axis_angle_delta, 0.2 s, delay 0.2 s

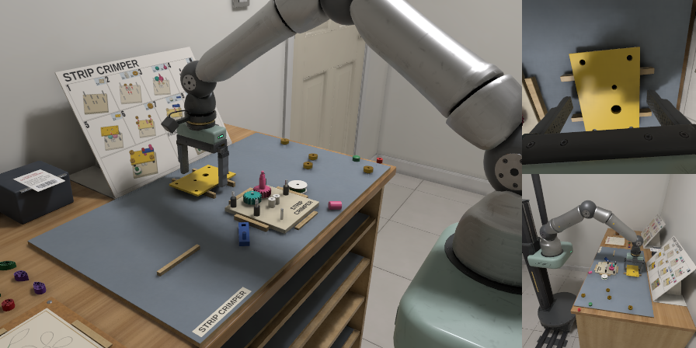R 672 -32 37, 0 0 -100, 100 0 0, 108. Base. Camera 23 670 486, 51 -74 -43, -82 -57 1

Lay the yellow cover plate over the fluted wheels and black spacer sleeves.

position: 0.0 0.0 -0.9; rotation: -0.20 -0.98 -0.08 0.2
